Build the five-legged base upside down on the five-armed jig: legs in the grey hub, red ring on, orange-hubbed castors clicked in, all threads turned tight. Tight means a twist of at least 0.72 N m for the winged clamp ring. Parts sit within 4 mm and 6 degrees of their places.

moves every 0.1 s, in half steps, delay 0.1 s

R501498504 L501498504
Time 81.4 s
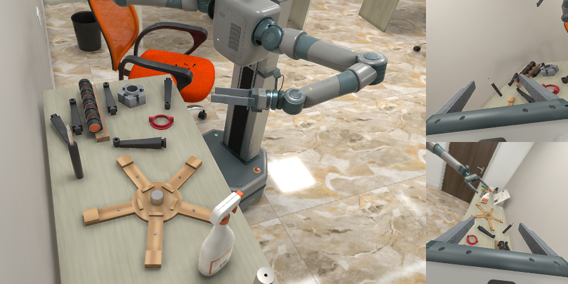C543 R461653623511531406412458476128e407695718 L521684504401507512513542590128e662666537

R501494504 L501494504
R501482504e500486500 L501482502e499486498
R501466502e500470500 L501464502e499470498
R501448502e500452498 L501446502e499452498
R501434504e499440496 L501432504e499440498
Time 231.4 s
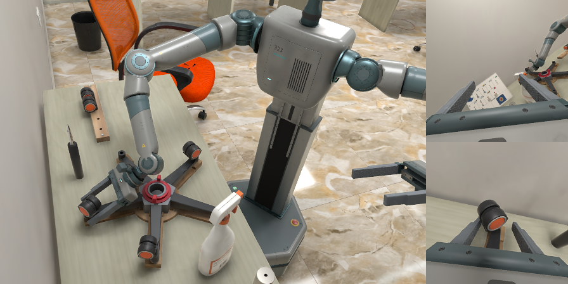C543 R424760431424554463455499590103e458676525 L610657388401507484489541590128e737639458

R500498502500498500500
R500494500500490500500
R502486499500480500500
R505478495500466500500
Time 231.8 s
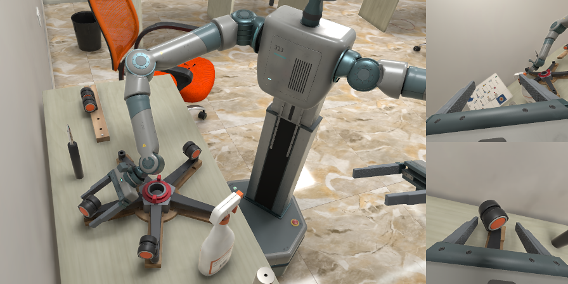C543 R424760430425554461453499588108e457675526 L610657388401507484489541590128e737639459

R508472494499458498500
R508470494499452498500
R508466492499450498500
R510468492500448498500
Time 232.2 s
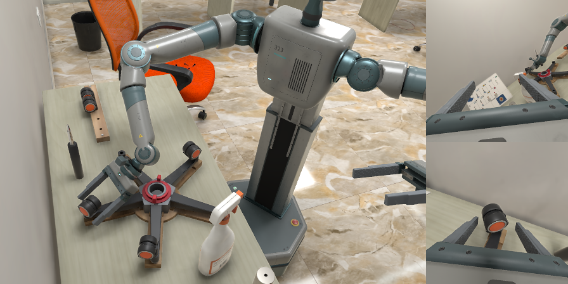C543 R425756429436554445435500576108e451670536 L610657389401507485489541590128e737639459

R510468490500450498500
R510474494500458500500
R509480498500466500500
hold
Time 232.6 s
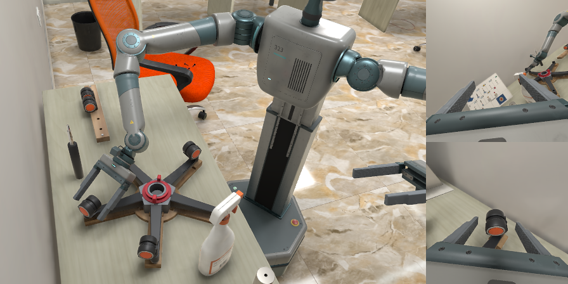C543 R427751427452554431418500557108e447666544 L610657388401507484489541590128e737639459

R502492500
hold
hold
hold
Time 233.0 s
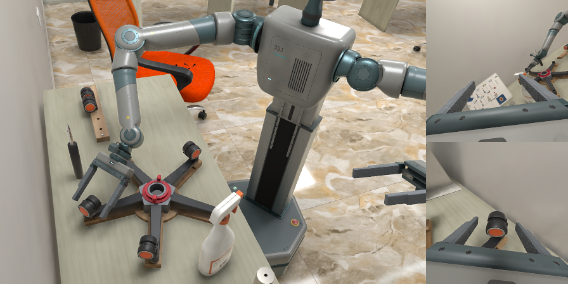C543 R427750427457554428414500551108e447665545 L610657388401507484489541590128e737639459

R498498501499498498482
R496500499499496498462
R494502499
R494504499
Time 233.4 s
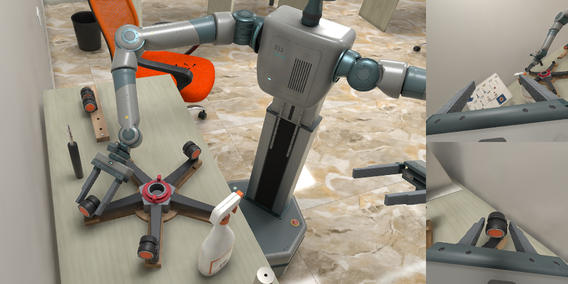C543 R427751426458555427413501550070e446666546 L610657388401507484489541590128e737639459

R496502499
hold
hold
hold
R500498502500500500460
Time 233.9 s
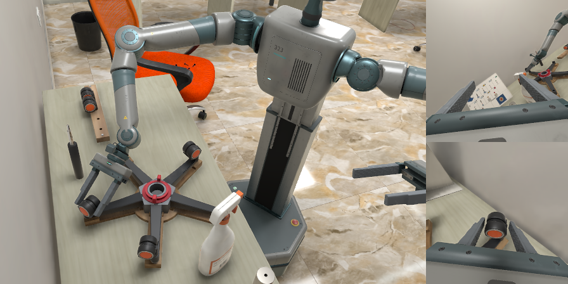C543 R426751426459555427413501550070e447666545 L610657388401507484489541590128e737639459

R500498502500500500460
R499498504500500500460
R499498504500500500490
R499504504500500500490
R499510504500500500490
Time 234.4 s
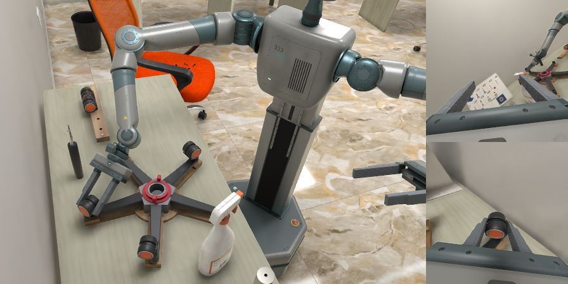C543 R426751426459555427413501550056e447666545 L610657388401507484489541590128e737639459

R499522504
R499534504
R499546504
R499556504500500498500
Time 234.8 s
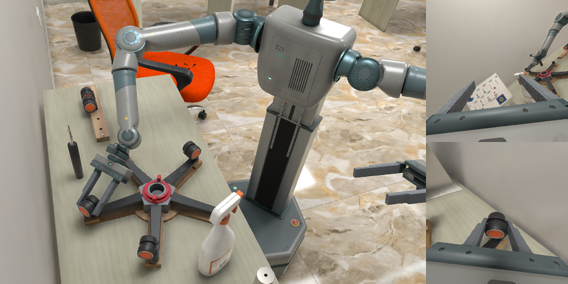C543 R426751426458554427413500550056e447667545 L611657389401507484489542590128e737639458

R499564504
R497568503
R497568503
hold
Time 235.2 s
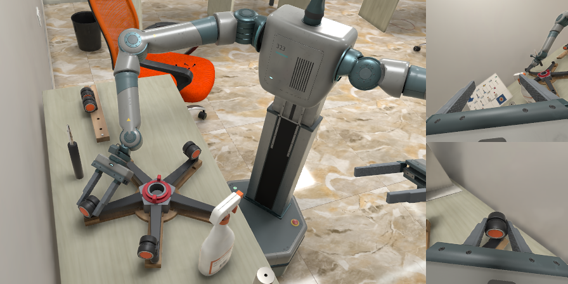C543 R427751426456550425414500550056e447671545 L612657390401506485489542590128e736639458

R496550507
R495518511e499472498
R495500513
R495492513
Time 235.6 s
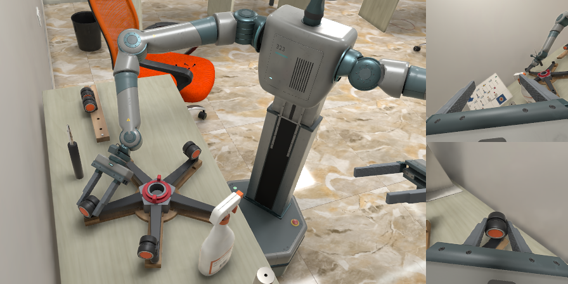C543 R426752426457551426413500550056e447669546 L611657389401507484489541590128e737639458

R495488511
hold
hold
hold
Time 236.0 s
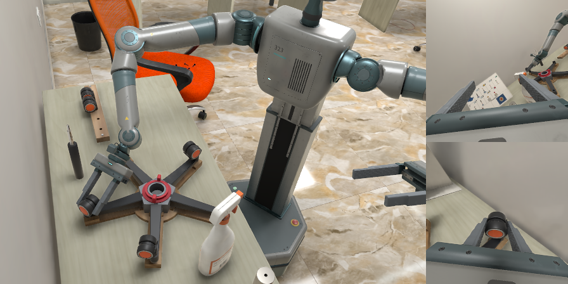C543 R426751427457553427414500551056e446667546 L610657388401507484489541590128e737639459

hold
hold
R497492503501498496516
hold
R499490504
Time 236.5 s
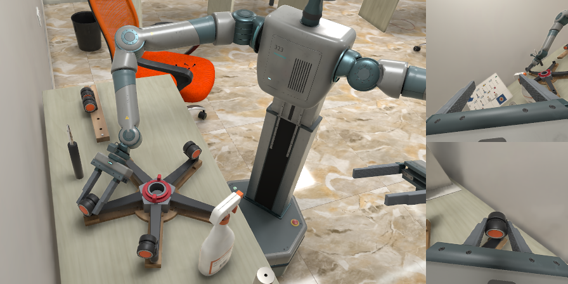C543 R426750427457553427414500551072e446666546 L610657388401507484489541590128e737638459

R501492504
R501476502
R501456506
R498434526500508500500
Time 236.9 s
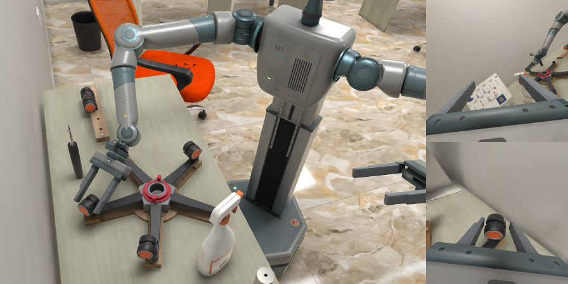C543 R426748427458554427414501550072e446663547 L610657388401507484489541590128e737639458

R496426552502520500500e487464540
R494434587502534500500e486474550
R490450613502544500500
R488466631502550500500
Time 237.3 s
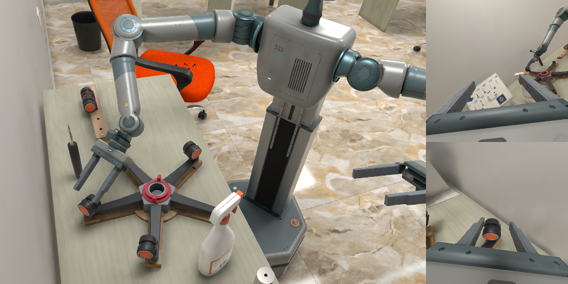C543 R425738435450554432420500559072e444658554 L610657388401507484489541590128e737639459

R485474638501552502500
R482482642501554502500
R475486642501554502500
R470494641502554500500e495502532 Le499504498
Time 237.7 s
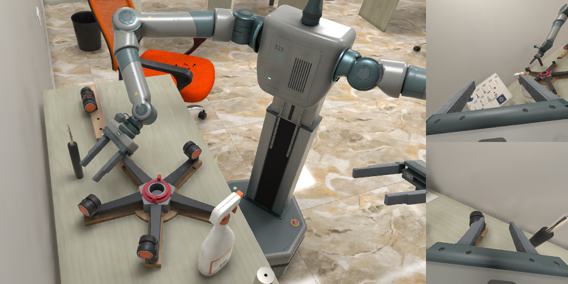C543 R423734456433554449439500579072e442657562 L610657388401507484489541590128e737639458

R463500641502556500500e496502528
R459504640502556500500
R457506642501556502503
R455510640501554502500
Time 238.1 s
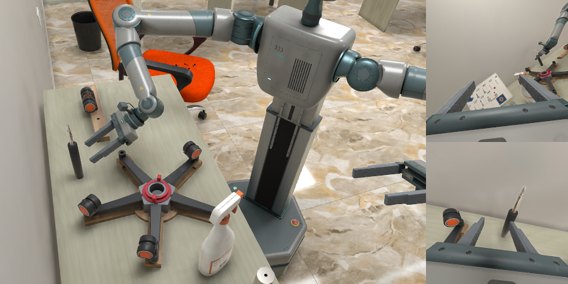C543 R418734478422555471464499593072e441658568 L610657388401507484489541590128e737639458

R454514639502554500500
R452516637502554500500
R450518638504556501500e498512528
R450518636504556501500e498508526
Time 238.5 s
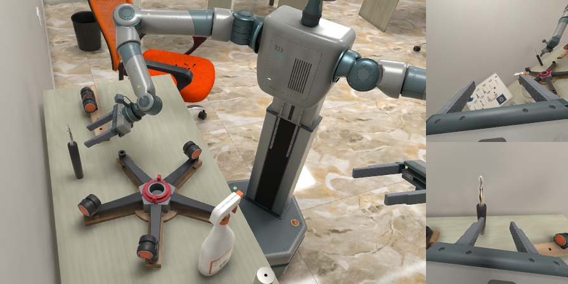C543 R410736499417555495493498600075e441660575 L610657389401507484489541590128e737639458

R451516634504554501500
R454516635502554500500
R456516636502554500500
R458516636502554500500
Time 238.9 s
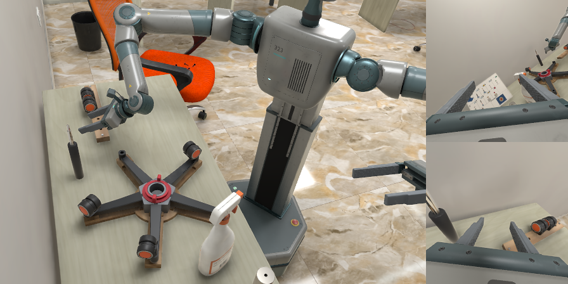C543 R403739520419555520522496597075e440662581 L610657388401507484489541590128e737639458

R459514634502554499500
R461512635502554499500
R463510635502554499500
R465510636502554500500e502502535
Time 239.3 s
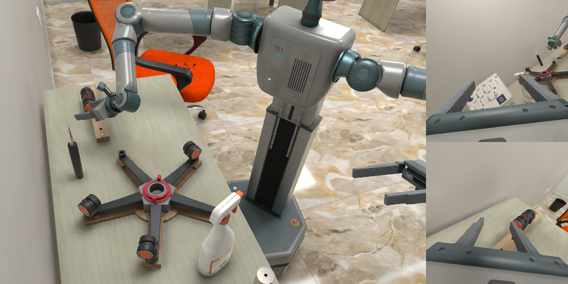C543 R396741541429555544549495587075e441664588 L610657389401507484489541590128e737639458

R467508634502552500500
R469506634502552500500
R471504633500552498500
R473502633500554498500
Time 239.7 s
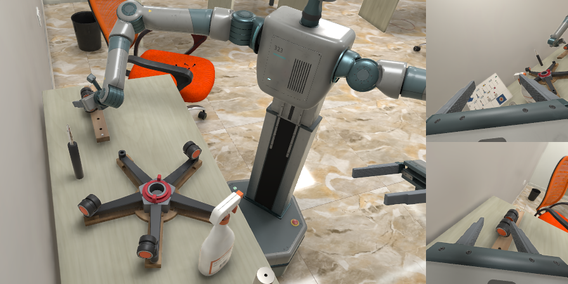C543 R390743562444554563572494569075e441664594 L610657389401507484489541590128e737639458

R474502630500552498500
R478500620500548498500
R482502603502542500500
R489508573500530500500
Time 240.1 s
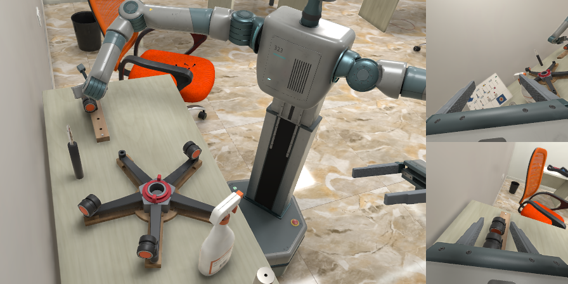C543 R386743582465555576588493546075e442666599 L610657389401507484489541590128e737639458

R494514546500518500500
R497514522500508500500
hold
hold
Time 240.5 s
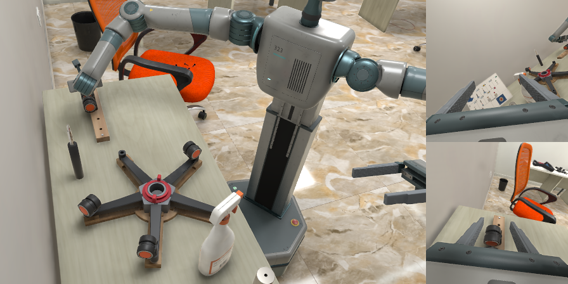C543 R385746590473555579593493536075e442667599 L610657389401507484489541590128e737639458

hold
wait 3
R504498499
hold
hold
